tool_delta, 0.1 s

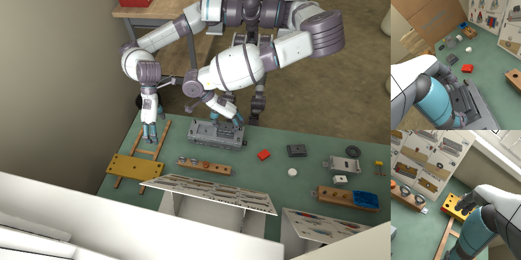R -254 785 567, 0 100 0, -25 0 -97, 110, tips 21 -7 153, 34 123 154, 10 123 155. L 44 804 569, 5 100 -1, -96 5 26, 56, tips 21 -20 153, 33 -94 154, 9 -98 155. Base. Camera 925, -9 82 57, 99 11 0

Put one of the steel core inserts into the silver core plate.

R500499499500500500499t500501500i500500500m500499500 L500501501499500500485t502473495i499512498m499515496 B500500500
